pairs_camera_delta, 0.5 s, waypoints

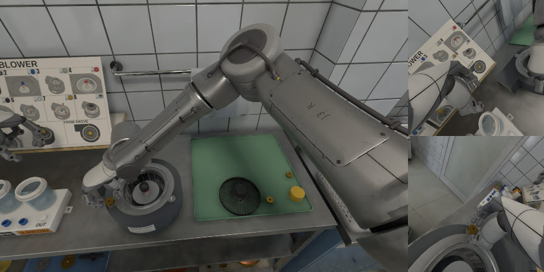R -291 193 586, -1 73 69, -95 22 -24, 30, tips 15 28 134, 26 74 136, 7 74 135, -10 43 71. L -476 37 519, 0 73 69, -25 67 -70, 40, tips 14 -22 134, 25 -79 135, 7 -79 135, -11 -43 71. Base. Camera 663, 0 -73 -69

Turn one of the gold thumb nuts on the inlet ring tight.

R: position x=+1 y=+2 z=+0 rotation rx=+0.3 ry=-27.5 rz=-26.7 grip=-3 thumb thumb_x=+0 thumb_y=+2 thumb_z=+0 index index_x=+0 index_y=-4 index_z=+0 middle middle_x=+0 middle_y=-4 middle_z=+0 ring ring_x=+0 ring_y=+0 ring_z=+1 | L: position x=+1 y=-1 z=+1 rotation rx=+0.0 ry=+0.0 rz=+0.0 grip=+1 thumb thumb_x=+0 thumb_y=+0 thumb_z=+0 middle middle_x=+0 middle_y=+0 middle_z=+0 ring ring_x=+0 ring_y=-1 ring_z=-1 | base forward=+0 left=+0 turn_left=+0.0
